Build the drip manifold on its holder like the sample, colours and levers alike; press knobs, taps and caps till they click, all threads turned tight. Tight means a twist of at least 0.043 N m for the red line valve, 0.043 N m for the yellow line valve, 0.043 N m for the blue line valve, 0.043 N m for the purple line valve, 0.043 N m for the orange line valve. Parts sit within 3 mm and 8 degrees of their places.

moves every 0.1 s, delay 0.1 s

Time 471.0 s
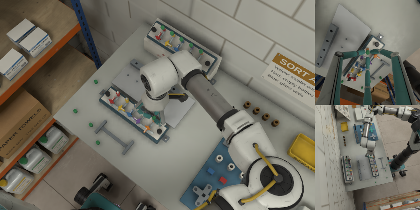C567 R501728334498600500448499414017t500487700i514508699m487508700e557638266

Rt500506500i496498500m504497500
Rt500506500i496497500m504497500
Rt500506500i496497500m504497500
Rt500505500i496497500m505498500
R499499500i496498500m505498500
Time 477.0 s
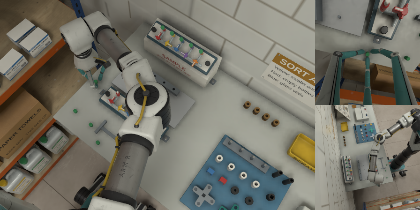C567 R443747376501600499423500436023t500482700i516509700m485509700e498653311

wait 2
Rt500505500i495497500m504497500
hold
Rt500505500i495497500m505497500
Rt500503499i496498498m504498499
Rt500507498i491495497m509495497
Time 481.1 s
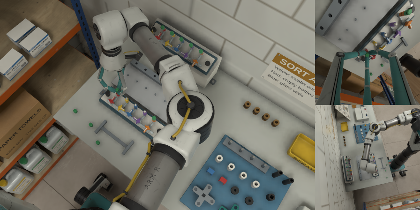C567 R467731359497598481462481409009t500489699i509505699m490504699e521645302

R499501495511500499500t500509497i491493496m510493496
R499501495516500499500t500508497m509494496
R498501495516500499500i492494497m508494496
R498501496512500500500
R498500498m509494496
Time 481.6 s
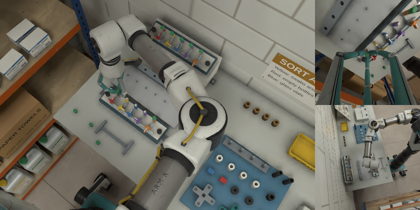C567 R467732359498600498462497407009t500489699i509505699m490505699e530644296

Rt500510497i490492496m511493496
Rt500510496i489492495m511492495
hold
hold
hold
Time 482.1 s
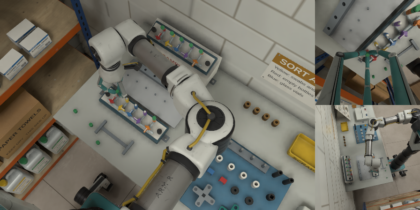C567 R467733359498600501462500407008t500489698i509505699m491505699e530644296

hold
hold
Rt500505499i494496498m506496498
Rt500501500i500500501m500500501
Rt500499500i501500500m499500500
Rt500499500i501501500m499501500
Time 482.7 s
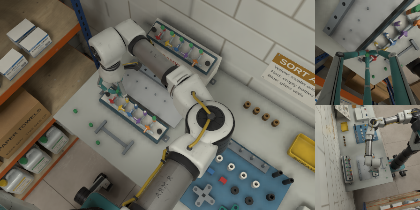C567 R467732359498600501462500407011t500487699i510506699m489506699e530644296

Rt500498499i502501499m498501499
Rt500497500i502501500m498501500
Rt500492500i507504500m493504500
Rt500494501
Rt500496500i506503500
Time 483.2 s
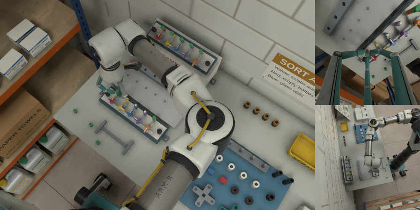C567 R467733359498600501462500407025t500480699i516509699m484509699e530644296

Rt500499500m498502500
Rt500499500i501501500
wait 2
R499491500t500504500i496498500m503498500
R499484500
R498483500500500498500m503498500
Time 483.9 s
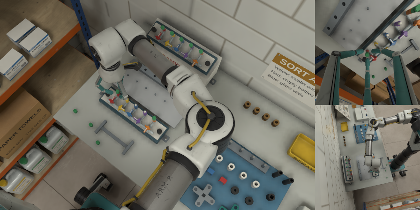C567 R467731359498600501462500407024t500482699i516509699m484510699e531643296

R498488499499500497500t500504500i496498500m503498500
Ri496498500m503498500
Rt500504500i496498500m503498500
Rt500504500i496498500m504498500
Ri496498500
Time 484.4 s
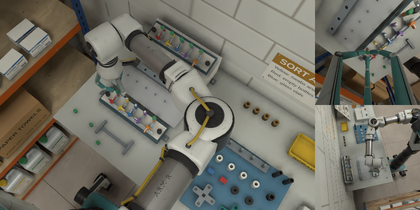C567 R467728359500600500462501407013t500488699i510506699m488507699e530641297

Rt500504500i496498500m503498500
Rt500504500i496498500m503498500
Ri497498500m503498500
Rt500504500i496497500m503498500
Rt500504500m504498500
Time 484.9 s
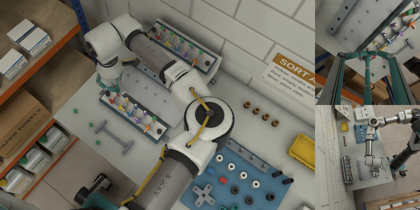C567 R467728359500600500462501407000t500494700i505503700m493504700e530641297

Ri497498500
Rt500504500m504498500
Rt500503499i496497498m503498499
Rt500505498i493495497m506496497
Rt500506498i492495497m507496497
R499501500
R498503500
R498506501t500505498
R498507500
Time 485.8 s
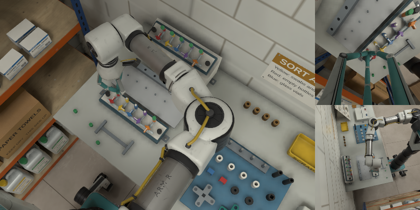C567 R467729359500600500462500407000t500495700i504503700m494503700e529641297

R499509500
R499511500t500510496i487491494m512493495
R499514500t500522490i472483485m527484486
R499515500t500533482i459475473m541477474
R499516500499500500500t500533483i458475473m541477474
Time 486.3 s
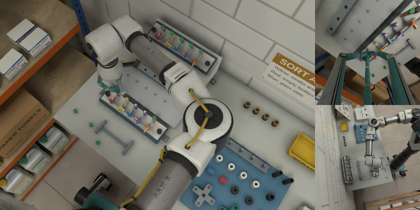C567 R467729359500600501462501407000t500497698i503503698m496503698e529642297

Ri459475474m540477475
hold
hold
R498502500t500528486i464478478m536479479
R497490498499501500500t500512494i482488490m518490490
R487484489499507500500t500492500i504501499m497502499e502488499
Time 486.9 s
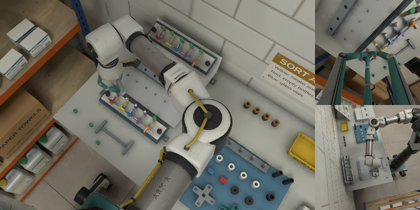C567 R468729359500600500462500407000t500497698i503503698m496502698e529642297

R476482476500514499500t500486501i513506501m489507501e501487500
R463491461500522499500e498492502
R455505452499528499500t500492502e495501504
R453517451499530499500t500498501
R455525453499529499500
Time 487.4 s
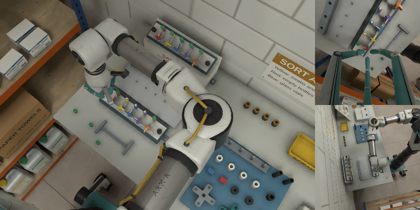C567 R456727346501600500440500420023t500482699i515509699m485509699e527639298

R461534459499525499500
R468539466499520499500
R479531478499513500500
hold
hold
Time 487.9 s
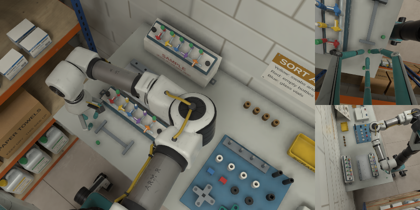C567 R443740332502600498419500442023t500482700i516509699m485509699e522647301

hold
hold
R499500500
hold
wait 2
R499506500500501499500
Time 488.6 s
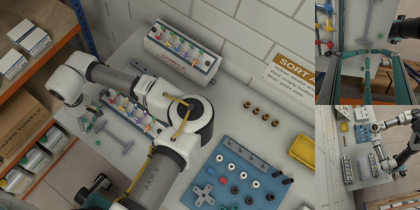C567 R443741331501600498418500442023t500482700i516509699m485509699e522647301

R499512500
R499516500
R499515501
R498510500
hold
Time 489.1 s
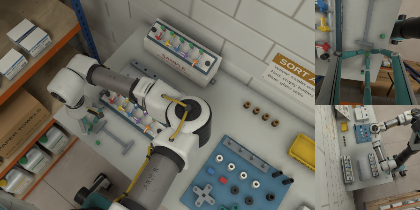C567 R443746332502600498418500443023t500482700i516509699m485509699e521650301

hold
R499500500
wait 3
Rt500503500i498499500m502499500
Rt500505500i496498500m504498500
Rt500505500
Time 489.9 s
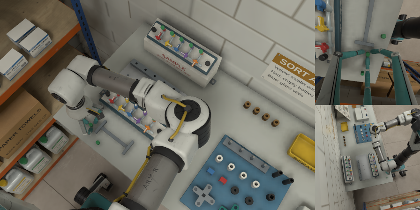C567 R443747332502600498418500443019t500485700i514508699m486508699e521651301

Rt500504500i496498500m504498500
Rt500503499i497499499m502498499
Rt500507497i492496497m508495497
Rt500511496i487493495m512493495
Ri487492495m513493495
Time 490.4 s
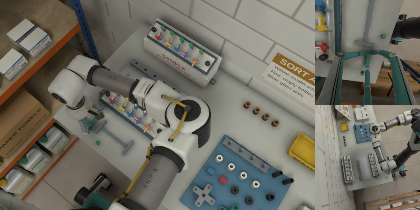C567 R443747332502600498418500443009t500491698i510506699m490506699e521651301

hold
Rm513493495
hold
Rm513494495
hold
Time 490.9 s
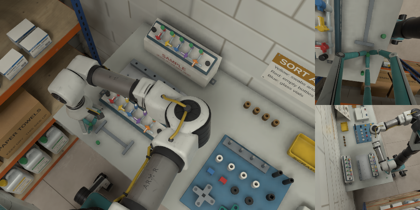C567 R443747332502600498418500443008t500491698i510506699m491505698e521651301

hold
R502483501499498500500
R506467505498496499500
R518453513497490499500
R530451522495484498500
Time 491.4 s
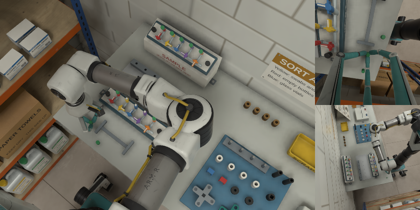C567 R447737334503600496422500438008t500491698i510506699m491506698e522646301

R543458531493477498500
R551469537491472499500
R555480539489470499500
R554487538489471500500
R544497532491475500500
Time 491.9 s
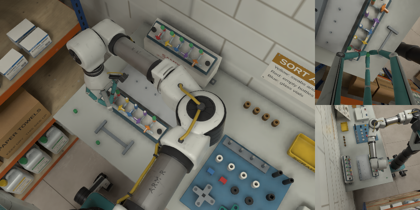C567 R466726347507599485447491415008t500491698i510506699m491506698e526639299

R533506524494481500500
R519508513
R508505506499494499500
R502502501500498499500
R499500500
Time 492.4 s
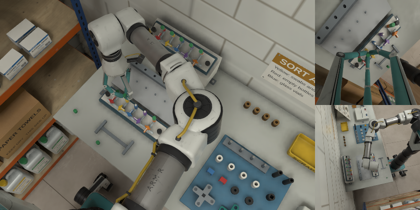C567 R475728353510598481463486408008t500491698i510506699m491506698e524640300

hold
hold
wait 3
R499504500500500501500
R500508500500500502500
R500509500
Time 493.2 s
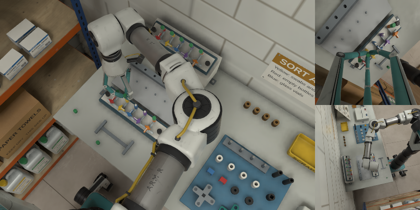C567 R475729354510598481463486408008t500491698i510506699m491506698e524641300

R500506500t500507498i486493495m513495495
R500502499500500501500
R500501498
R500500497
R500500497501500500500
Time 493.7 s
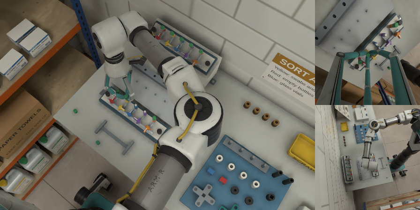C567 R476731353508598481463485408008t500491699i510506699m491506698e525642300

R500500497506500502500
R500500496510500505500
R501501495514500507500
R501501495515500508500
R500501497511500506500
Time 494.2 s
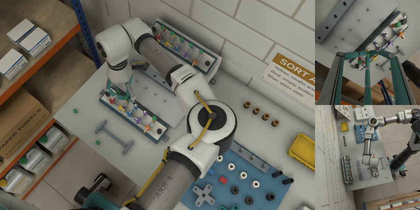C567 R476732353501600495464496407008t500491699i510506699m491506698e534642293

hold
hold
hold
hold
hold
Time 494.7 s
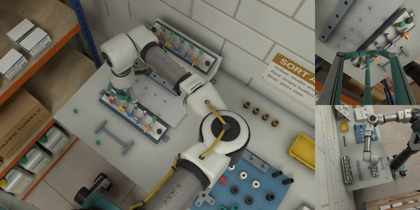C567 R476732353498600500464499407008t500491699i510506699m491506698e537643290

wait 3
Rt500504499i493497497m507497498
Rt500501500i500500501m500500501
Rt500499500i501500500m499501500
Rt500498500i501501500m499501500
Rt500497499i501501499m498501499
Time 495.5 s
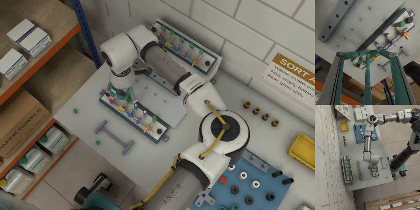C567 R476732353498600500464499407013t500489699i512507699m489507699e537643290

Rt500497500i502501500m498501500
Rt500492500i506503500m493503500
Rt500492501
hold
Rm498501501
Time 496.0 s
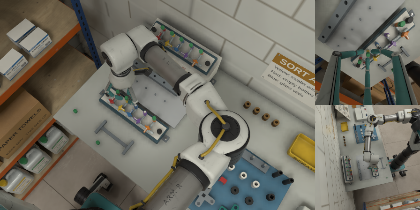C567 R476732353498600500464499407029t500479699i518510699m482511699e537643290

Ri501501500
Rt500499500
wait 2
R499491499t500504500i497498500m505497499
R499484499m505497499
R498483498501500499500t500504500i497498500m505497500
R498489497501500498500t500504500i497498500m503498500
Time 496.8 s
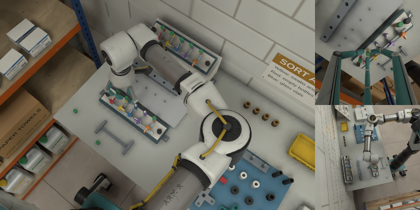C567 R476729353499600500464500407021t500483699i515509699m487508699e538641290

Rt500504500i497498500m503498500
Rt500504500i497498500m504498500
Rt500504500i496498500m504498500
Rt500504500i497498500m504498500
Rt500504500i497498500m504498500
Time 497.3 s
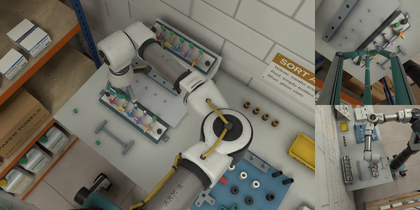C567 R476728352500600501464500407009t500489699i510506699m492505699e538640290

Rt500504500i497498500m504498500
Rt500504500i497498500m504498500
Rt500504500i496498500m504498500
Rt500504500m503498500
Rt500504500i496498500
Ri496498500
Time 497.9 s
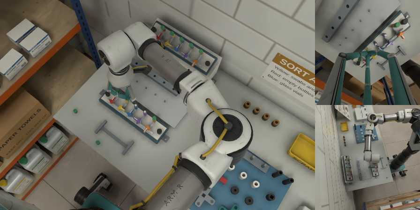C567 R476728352500600501464500407000t500495700i506504700m495504700e538640290

Rt500503499i497498499m504497498
Rt500506498i494496497m508495497
hold
R498500500t500506498m508495497
R498503500499500499500
R498505501
R498507500
R499508500t500511496i487493495m513491494
R499511499t500523489i472484485m528482484
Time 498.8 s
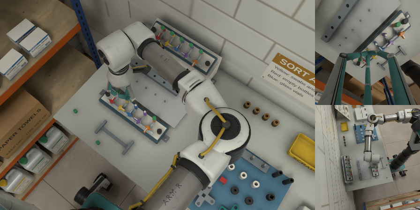C567 R476729353500600500464500407000t500495700i506503700m497504700e537640291

R499513500t500534482i459477474m541475473
R500515500i459477474m541474473
R500515500
hold
hold
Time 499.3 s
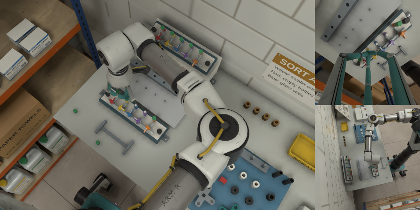C567 R475729353500600500464500407000t500498698i505502698m499504698e536641291

R500502499t500531484i460478476m539474475
R496491498499502500500t500521489i471484484m528481483
R479487496499510500500t500501498i492497496m505494496
R458487493500519499500t500487501i508507501m488504501e482492516
R440493490500526499500t500486502i509508501m486505501e470495525
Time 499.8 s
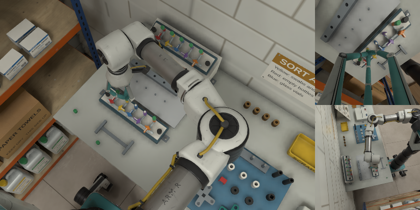C567 R473727352500600499458499409000t500495698i506501698m498504698e534640293

R432501490500529498500
R431508491499530499500i505503501
R433512491499530499500t500499500
R436518490499529499500m499500500
R441523491500527499500
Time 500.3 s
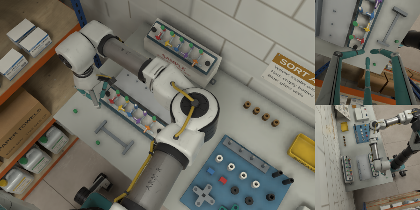C567 R446729348502600498425500433023t500482700i515509700m485509699e517642304

R446529491500524499500
R453531493500521499500
R468523495500514499500
R483513497
R494504499501503500500
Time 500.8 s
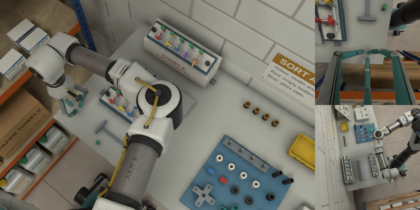C567 R427741345503600497409502459023t500482700i515509700m484509700e503649310

hold
hold
hold
hold
hold
hold
